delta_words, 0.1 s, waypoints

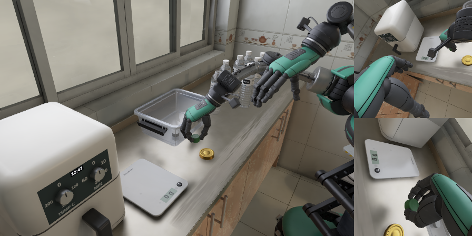R 70 489 718, 0 100 1, -98 0 -20, 23, tips 15 27 123, 21 63 125, 3 67 126, -12 61 122, -28 62 109. L 263 277 592, 0 100 0, 99 0 16, 96, tips 15 12 123, 21 -106 124, 4 -106 125, -13 -107 122, -28 -104 102. Camera 604, 0 50 87, 100 -1 0

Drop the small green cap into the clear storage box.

R left 21 up 29 away 43 cw 1 close 15t500508498i500496499m501494498r500501500l500500500 L right 1
